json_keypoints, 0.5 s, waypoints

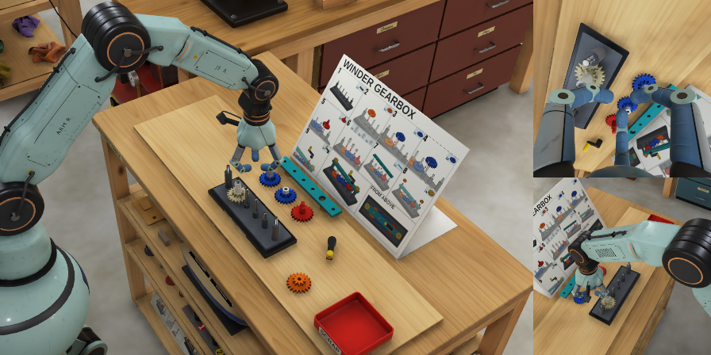R 517 -110 90, 0 0 -100, 99 -14 0, 26, tips 0 -22 132, 18 11 132, -18 10 132. Base. Camera -289 -1022 1222, 49 53 -69, 75 -66 2
{"arm": {"points": [517.1, -110.5, 209.8, 494.4, -106.9, 89.8, 540.4, -113.2, 89.9], "thumb": [0.0, -21.5, 132.3], "index": [18.2, 10.6, 132.1], "middle": [-18.3, 10.5, 131.8]}, "base": [0.0, 0.0, 0.000]}

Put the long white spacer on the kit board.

{"arm": {"points": [458.1, -115.3, 208.2, 435.3, -111.7, 88.3, 479.7, -117.8, 88.1], "thumb": [0.0, -21.0, 132.8], "index": [17.4, 10.0, 133.1], "middle": [-17.6, 10.1, 132.6]}, "base": [-0.2, 0.2, 0.000]}
